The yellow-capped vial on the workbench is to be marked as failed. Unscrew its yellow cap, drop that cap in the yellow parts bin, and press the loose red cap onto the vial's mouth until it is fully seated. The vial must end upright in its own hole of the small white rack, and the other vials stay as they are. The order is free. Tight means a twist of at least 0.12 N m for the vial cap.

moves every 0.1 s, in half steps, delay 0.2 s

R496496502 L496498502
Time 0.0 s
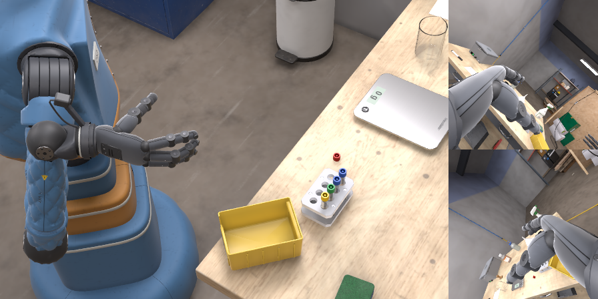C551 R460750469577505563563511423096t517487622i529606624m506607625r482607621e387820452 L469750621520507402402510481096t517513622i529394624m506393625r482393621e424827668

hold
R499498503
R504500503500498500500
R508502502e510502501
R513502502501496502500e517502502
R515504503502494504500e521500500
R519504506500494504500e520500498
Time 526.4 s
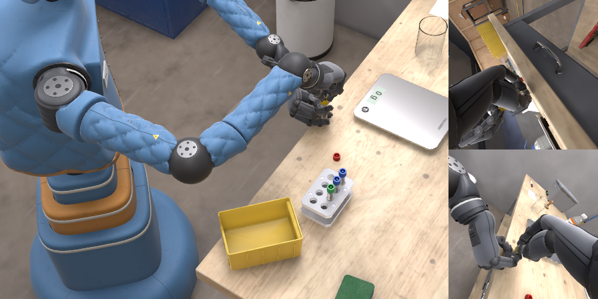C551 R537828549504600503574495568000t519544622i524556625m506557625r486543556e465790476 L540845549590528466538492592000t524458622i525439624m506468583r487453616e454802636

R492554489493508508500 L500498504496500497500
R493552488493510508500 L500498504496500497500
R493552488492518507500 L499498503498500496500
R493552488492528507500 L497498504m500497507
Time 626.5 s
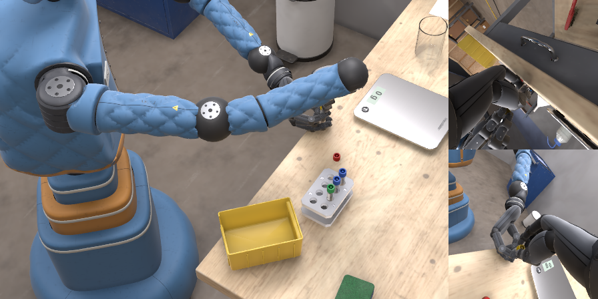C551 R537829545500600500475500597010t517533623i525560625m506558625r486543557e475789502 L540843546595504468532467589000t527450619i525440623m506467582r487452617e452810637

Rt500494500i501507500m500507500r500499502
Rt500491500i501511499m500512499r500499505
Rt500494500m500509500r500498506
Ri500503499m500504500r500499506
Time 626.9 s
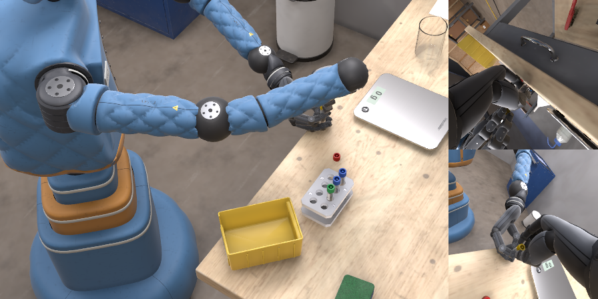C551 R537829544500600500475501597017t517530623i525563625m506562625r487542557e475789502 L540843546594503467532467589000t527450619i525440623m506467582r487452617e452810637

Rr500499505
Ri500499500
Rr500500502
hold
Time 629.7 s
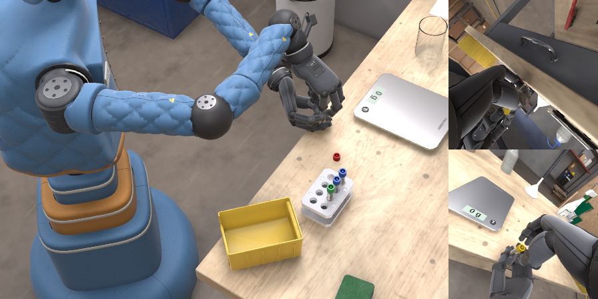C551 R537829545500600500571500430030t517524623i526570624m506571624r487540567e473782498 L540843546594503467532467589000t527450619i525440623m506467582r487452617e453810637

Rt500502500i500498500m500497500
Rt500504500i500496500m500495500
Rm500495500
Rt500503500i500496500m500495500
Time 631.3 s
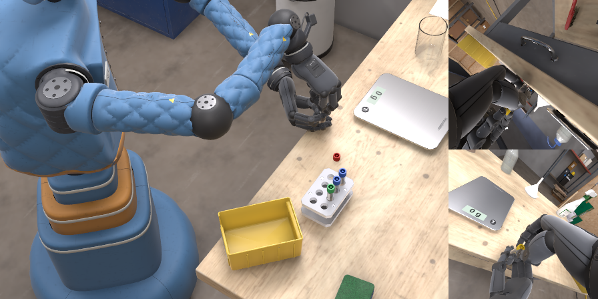C551 R537829545500600500571500430009t517534623i525560624m506557624r487540564e473782498 L540843546594503467532467589000t527450619i525439623m506467582r487452617e452810637

Rt502513496i499492498m500493497r500500497
Rr500500497
hold
Rt502514496m500493497r500501497
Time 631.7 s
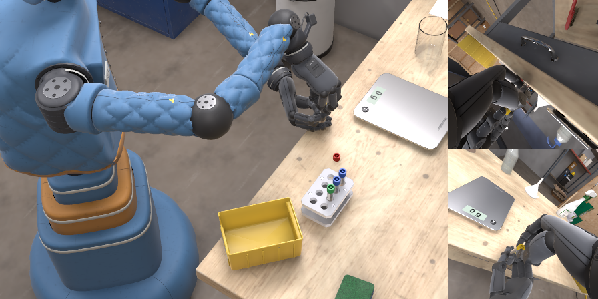C551 R537829545500600500571500430008t516534623i525560625m506556624r487540560e473782498 L540843546594503467532467589000t527450619i525439623m506467582r487452617e452810637

hold
hold
R498498501500458500500t502514495i499492497r500501499
R498498501500418500500i499491497
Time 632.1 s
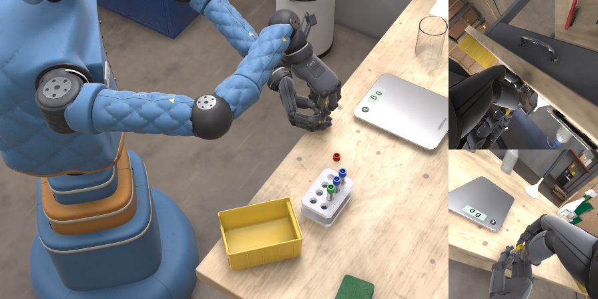C551 R537829545500600500571500430008t516534623i525560625m506556624r487541558e473782498 L540843546594503467532467589000t527450619i525439623m506467582r487452617e452810637

R495498498500404500500t502516495m500493497r500501499e470500420
R496496500500402500500t502518493i499490496m500492496
R496496500500404500500t502519493i499489496
R496498500500406500500m500491496e478512455
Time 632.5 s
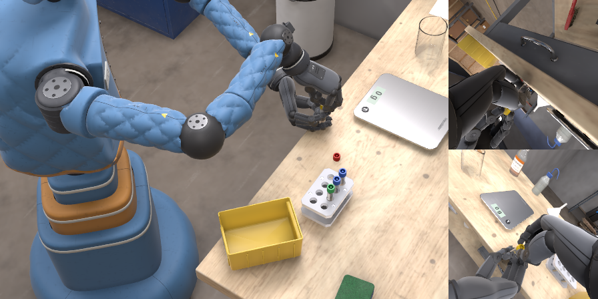C551 R537829545500600500598500480007t517534623i525560625m506556624r486542557e469782486 L540843546595503467532467589000t527450619i525440623m506468582r487452617e452810637

R496496502501412502500t502518494
R498496501501420502500e493508488
R497498499502424499500
R496498500502424499500
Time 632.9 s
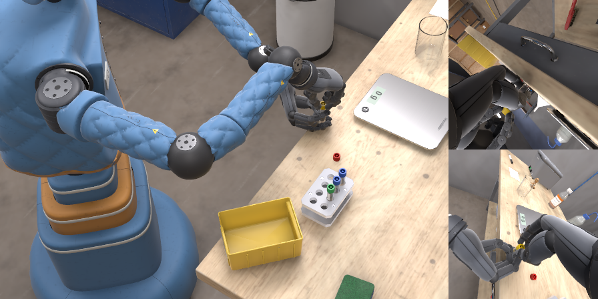C551 R537829545500600499589500546007t517535623i525560625m506556624r486543556e464784475 L540843546594503467532467589000t527450619i525440623m506468582r487452617e453810637

R497498499500424500500
R498496501498422501500e525532546
R498496501497418499500e535542568
R496498502500420500500
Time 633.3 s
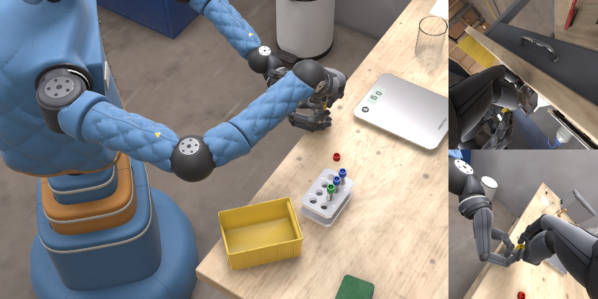C551 R537829545500600500549500587007t517535623i525560625m506555624r486543556e465788477 L540843546594503467532467589000t527450619i525440623m506468582r487452617e452810637

R496500502500428500500
R498498501499434498500
R497496499497446499500
R496496500497470499500
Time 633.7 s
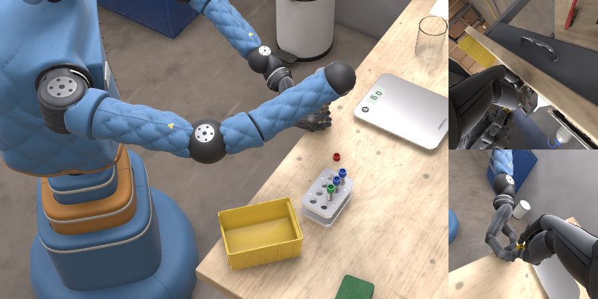C551 R537829545500600501494499600007t517535623i525560625m506555624r486543556e472793491 L540843546594503467532467589000t527450619i525440623m506468582r487452617e453810637

hold
hold
hold
R496494502
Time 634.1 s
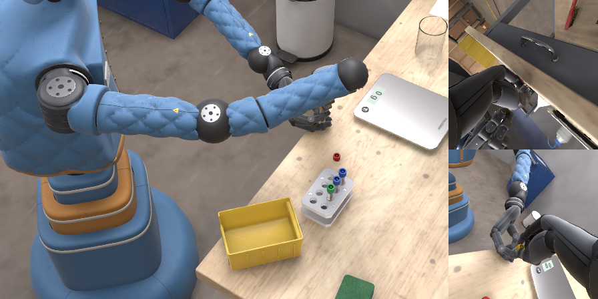C551 R537829545500600500475500597007t517535623i525560625m506555624r486543556e475790502 L540843545594503467532467589000t527450619i525440623m506468582r487452617e453810637

R496492502500500500500
R496490500
R494488501
R494488501
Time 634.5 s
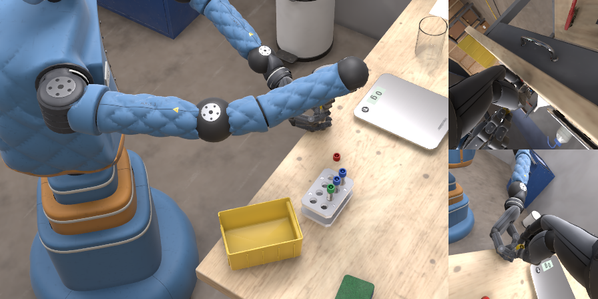C551 R537828545500600500475500597007t517535623i525560625m506555624r486543556e475790502 L540843545594503467532467589000t527450619i525440623m506467582r487452617e453810637

R496490500
hold
hold
R495498503t501518493m500493496
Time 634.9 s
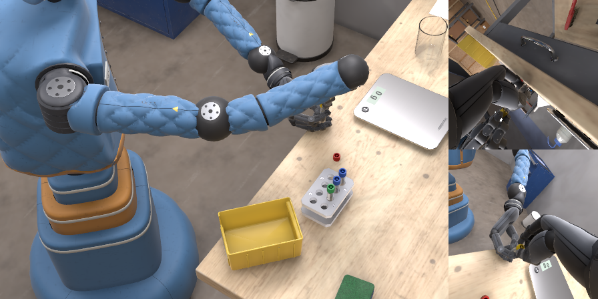C551 R537827544500600500475500597007t517535623i525560625m506555624r486543556e475789502 L540843546594503467532467589000t527450619i525440623m506468582r487452617e453810637

hold
hold
hold
R494498501
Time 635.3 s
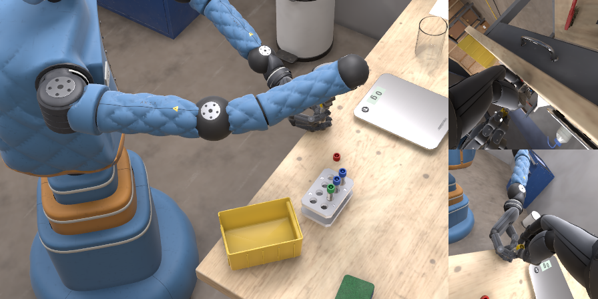C551 R537827544500600500475500597007t516535623i525560625m506556624r486543556e475789503 L540843546594503467532467589000t527450619i525440623m506468582r487452617e453810637

R492498502
hold
hold
hold
